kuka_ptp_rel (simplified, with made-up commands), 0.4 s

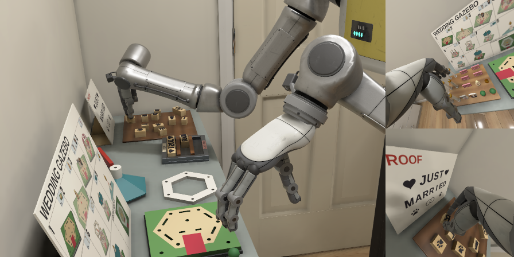R joints 29 12 43 78 -38 -84 51, 521 -662 74, 0 1 -100, -2 -100 -1, 9, tips 16 32 134, 17 67 135, 7 47 73, -11 43 64. L joints 30 44 -39 135 25 -99 62, 552 199 218, 0 0 -100, -100 0 0, 104, tips 9 10 133, 25 -112 135, 6 -113 135, -11 -113 131. Torso joints 812. Base. Camera 866 688 596, -36 -84 -39, -91 41 -5

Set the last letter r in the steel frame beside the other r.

R: PTP_REL {A1 -9.71, A2 -7.76, A3 -4.30, A4 24.62, A5 15.17, A6 -7.09, A7 -27.14}
R: GRIP(0.0)
R: SET_middle({middle_x 0.1, middle_y 0.1, middle_z -2.4})
R: SET_ring({ring_x 0.0, ring_y 1.2, ring_z -2.1})
L: PTP_REL {A1 -0.01, A2 -0.02, A3 -0.02, A4 -0.08, A5 -0.02, A6 0.06, A7 -0.02}
